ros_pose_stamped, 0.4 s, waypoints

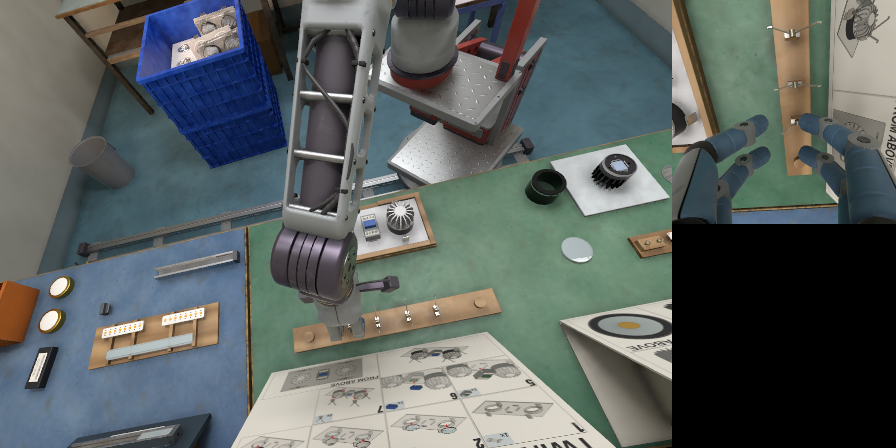R 881 264 93, -1 -1 -100, 67 74 -1, 29, tips 18 -22 146, 18 22 147, -18 23 146, -18 -22 147. Base. Camera 926 407 655, -25 -43 -87, -66 73 -17
pose: {position: {x: 0.8806, y: 0.2639, z: 0.0931}, orientation: {x: -0.360, y: -0.933, z: 0.004, w: 0.001}}
gripper: {position: 0.0287}
thumb: {thumb_x: 0.0184, thumb_y: -0.0222, thumb_z: 0.1464}
index: {index_x: 0.0184, index_y: 0.0225, index_z: 0.1468}
middle: {middle_x: -0.0184, middle_y: 0.0225, middle_z: 0.1465}
ring: {ring_x: -0.0184, ring_y: -0.0224, ring_z: 0.1466}
base: {forward: 0.0000, left: 0.0000, turn_left: 0.000}

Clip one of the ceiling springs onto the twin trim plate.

pose: {position: {x: 0.9015, y: 0.2771, z: 0.0842}, orientation: {x: -0.332, y: -0.943, z: 0.002, w: -0.001}}
gripper: {position: 0.0285}
thumb: {thumb_x: 0.0184, thumb_y: -0.0227, thumb_z: 0.1461}
index: {index_x: 0.0184, index_y: 0.0222, index_z: 0.1468}
middle: {middle_x: -0.0184, middle_y: 0.0229, middle_z: 0.1465}
ring: {ring_x: -0.0184, ring_y: -0.0221, ring_z: 0.1466}
base: {forward: -0.0001, left: 0.0001, turn_left: 0.000}
